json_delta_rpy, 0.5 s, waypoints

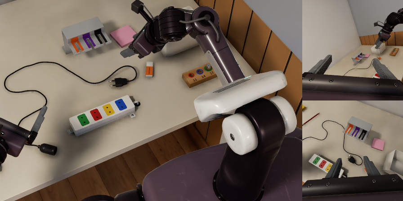R 677 19 212, 52 39 -76, 68 -72 9, 57. L 457 335 348, 87 -48 -7, -46 -78 -42, 110. Camera -238 242 1203, 57 -18 -80, -28 -96 2

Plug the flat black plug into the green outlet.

{"right": {"position": {"x": 5.6, "y": 4.6, "z": -10.6}, "rotation": {"roll": 2.5, "pitch": 5.0, "yaw": -7.3}}, "left": {"position": {"x": -0.2, "y": -0.4, "z": 0.3}, "rotation": {"roll": 0.1, "pitch": 0.0, "yaw": 0.0}}}
